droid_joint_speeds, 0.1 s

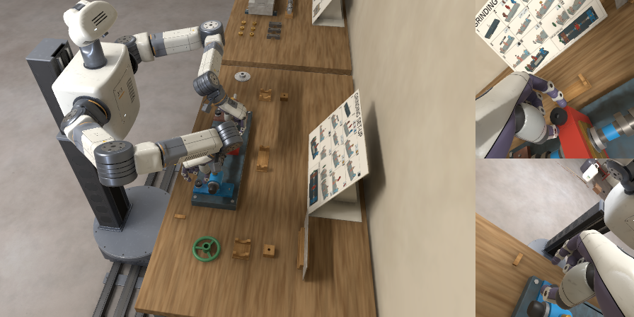R joints 119 45 -122 92 -46 108 42, 447 -280 182, 0 0 -100, -100 1 0, 22, tips 15 21 124, 15 72 125, 6 44 74, -10 40 66, -21 39 60. L joints 96 22 -91 109 59 -88 88, 534 0 153, 0 0 -100, -100 0 0, 9, tips 0 -29 124, 30 -62 125, 6 -44 69, -10 -42 62, -21 -41 56. Torso joints 636. Base. Camera 691 -1043 1145, -10 67 -74, 99 14 0

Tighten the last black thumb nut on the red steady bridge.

[0.00, 0.00, 0.00, 0.00, 0.00, 0.00, 0.00, 0.78, 0.000, 0.000, 0.000, 0.000, 0.000, 0.000, 0.000, 0.000, 0.000, 0.000, 0.000, 0.000, 0.000, 0.000, 0.000, 0.00, 0.00, 0.00, 0.00, 0.00, 0.00, 0.00, 0.81, 0.040, 0.010, 0.001, -0.045, -0.004, 0.001, 0.000, 0.000, 0.000, 0.000, 0.000, 0.000, 0.000, 0.000, 0.000, 0.000, 0.000, 0.000, 0.00]
